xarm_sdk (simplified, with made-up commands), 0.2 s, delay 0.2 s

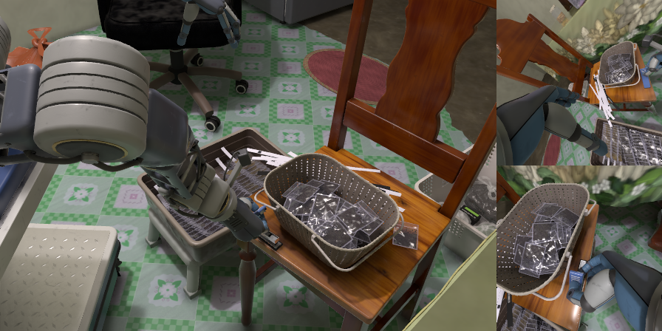R 694 57 511, 25 78 -57, 56 -60 -57, 0, tips 15 28 90, 16 42 92, 5 37 53, -8 35 47. L 586 252 771, 0 0 -100, -100 0 0, 81, tips 13 10 103, 18 -89 104, 3 -89 105, -11 -90 102. Camera 687 -576 1195, -2 75 -66, 100 4 1
right.set_servo_cartesian([693.5, 56.9, 511.2, -135.2, -36.2, 12.7])
right.set_gripper_position(0)
right.move_thumb(14.5, 27.6, 90.4)
right.move_index(16.0, 42.1, 91.7)
right.move_middle(5.5, 37.5, 52.8)
right.move_ring(-8.2, 35.1, 47.3)
left.set_servo_cartesian([586.0, 251.7, 771.0, 179.9, 0.0, -90.0])
left.set_gripper_position(850)
left.move_thumb(12.6, 10.3, 103.3)
left.move_index(17.8, -89.0, 104.3)
left.move_middle(3.4, -89.5, 105.3)
left.move_ring(-10.6, -90.1, 102.1)

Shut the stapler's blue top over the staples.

right.set_servo_cartesian([702.0, 52.8, 504.1, -126.4, -27.0, 8.9])
right.move_thumb(15.4, 34.5, 87.4)
right.move_index(17.9, 36.3, 88.0)
right.move_middle(5.5, 37.5, 52.7)
right.move_ring(-8.2, 35.8, 46.5)
left.set_servo_cartesian([586.1, 251.6, 770.9, 179.9, 0.0, -90.0])
